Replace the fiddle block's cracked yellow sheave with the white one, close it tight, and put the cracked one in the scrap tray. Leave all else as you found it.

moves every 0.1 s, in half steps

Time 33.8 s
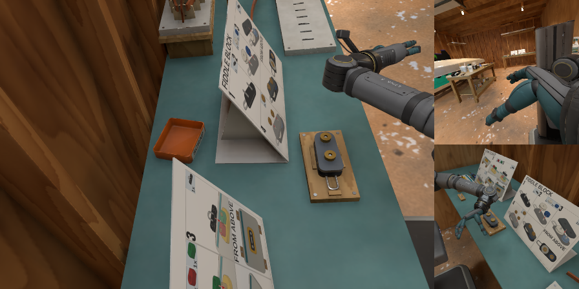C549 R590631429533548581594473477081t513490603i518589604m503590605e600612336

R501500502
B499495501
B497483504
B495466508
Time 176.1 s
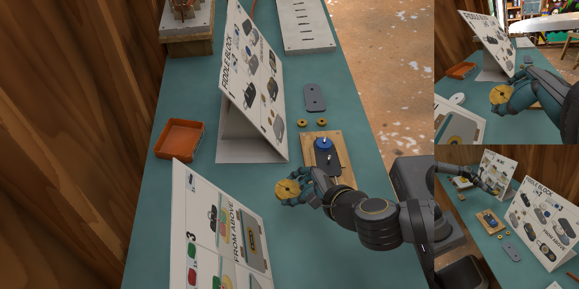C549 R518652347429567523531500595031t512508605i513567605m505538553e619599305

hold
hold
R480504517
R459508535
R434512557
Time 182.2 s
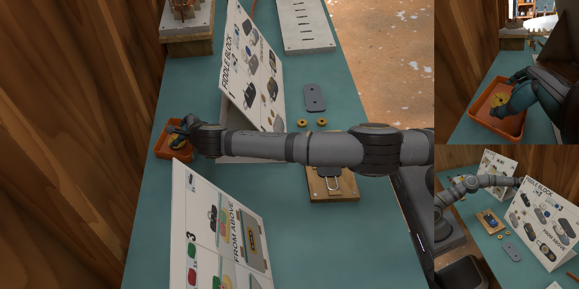C549 R454665404430569519527500596041t512503605i513576605m505537562e555625348

R561494413501502504500
R566502408501498504500
R564506408501492504500
R563506411501482504500
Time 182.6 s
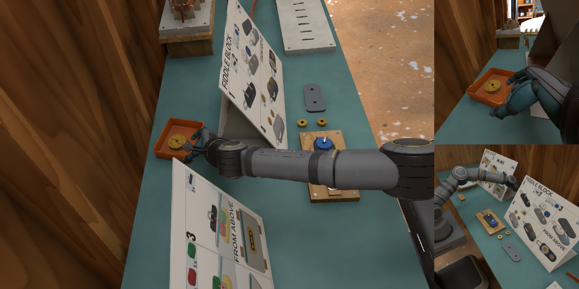C549 R462665392428567519525500597041t512503605i513576605m505537562e562617331

R559506414499468506500
R557506414499456506500
R554506419499446506500
R551506422499440506500t500498500i500502500
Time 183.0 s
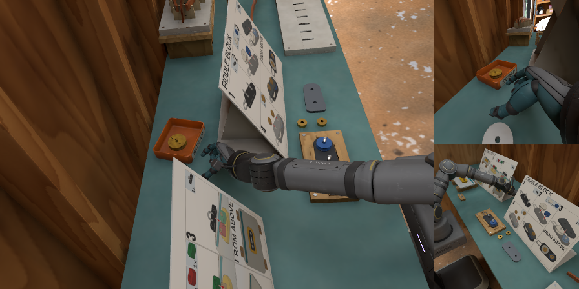C549 R472666376423564501501500600041t512503605i513576605m505537562e574610319

R544506434500436508500
R532506447498436509500
R520504464498438507500e512452532
R511502479497440505500
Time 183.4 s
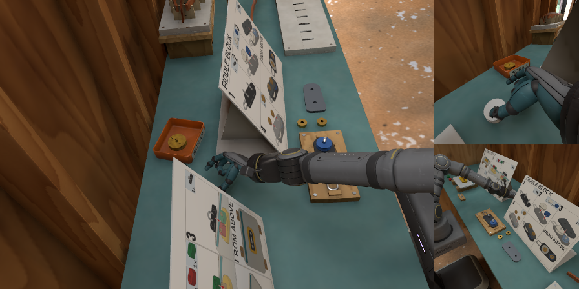C549 R477666367425561475468500595044t512501605i513578605m505537562e580602319

R505500488497446505500
R502500493497454505500
R501500496497470503500
hold
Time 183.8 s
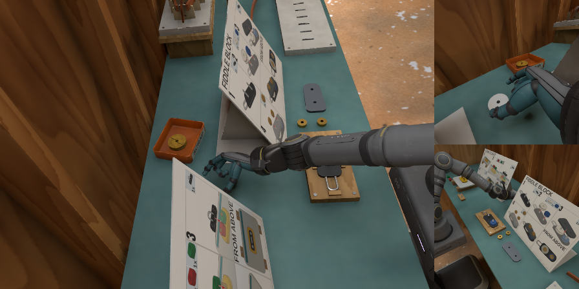C549 R477666365431559457447500585044t512501605i513578605m505537562e578597327

hold
R499500502500498500500
hold
hold
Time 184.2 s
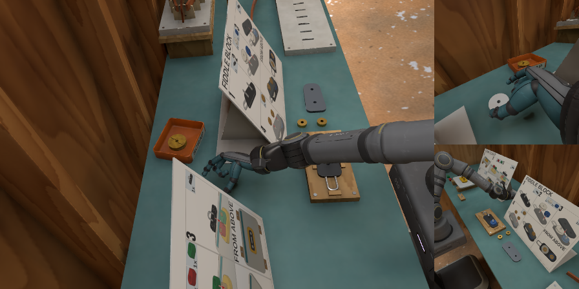C549 R477666365432559456446500584044t512501605i513578605m505537562e578596328

R487522497
R477542491
R472558488
R477556489e471554480
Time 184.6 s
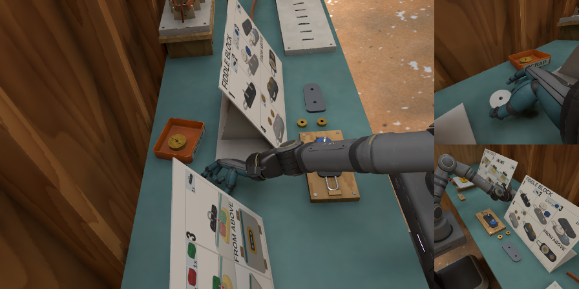C549 R474672363432559456446500584044t512501605i513578605m505537562e575601327

R486538493e480540484
R493520498
hold
Rt500502500i500497500
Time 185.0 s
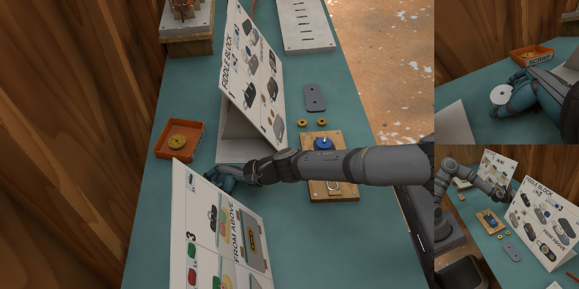C549 R473676362432559456446500584044t512501605i513578605m505537562e572605325

Rt500504500i500495500
Ri500495500
Rt500504500i500495500
Rt500504500i500495500
Ri500495500
